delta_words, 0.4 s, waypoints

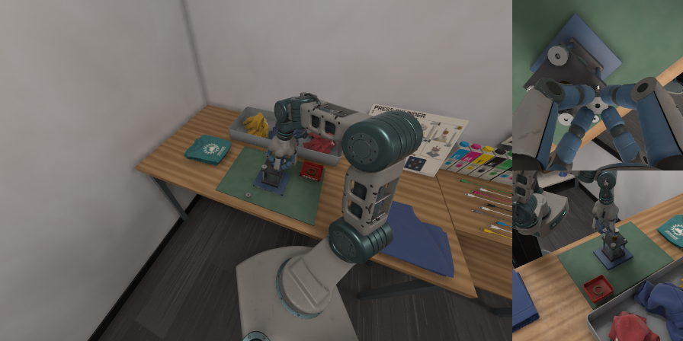R 103 549 496, 0 100 0, -38 0 -92, 17, tips 0 -17 157, 18 0 157, 0 19 157, -19 0 157. Base. Camera 733, 0 76 65, 100 0 0

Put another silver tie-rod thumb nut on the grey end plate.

R right 1 down 22 away 1 close 15t500513494i483500491m500481490r518501491 B500500500
